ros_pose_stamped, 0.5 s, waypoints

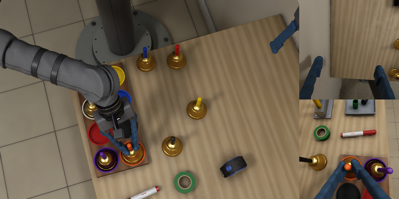R 727 -146 94, 50 7 -86, 14 -99 0, 11. L 652 368 242, 0 0 -100, -16 -99 0, 124. Camera 976 -143 1199, -31 8 -95, 35 94 -3
right_pose: {position: {x: 0.7271, y: -0.1455, z: 0.0943}, orientation: {x: -0.963, y: -0.067, z: -0.260, w: 0.016}}
right_gripper: {position: 0.0106}
left_pose: {position: {x: 0.6523, y: 0.3680, z: 0.2424}, orientation: {x: -0.997, y: 0.079, z: -0.002, w: 0.002}}
left_gripper: {position: 0.1240}

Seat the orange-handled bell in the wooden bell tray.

right_pose: {position: {x: 0.7270, y: -0.1451, z: 0.0806}, orientation: {x: -0.963, y: -0.068, z: -0.260, w: 0.016}}
right_gripper: {position: 0.0417}
left_pose: {position: {x: 0.6522, y: 0.3681, z: 0.2424}, orientation: {x: -0.997, y: 0.079, z: -0.002, w: 0.002}}
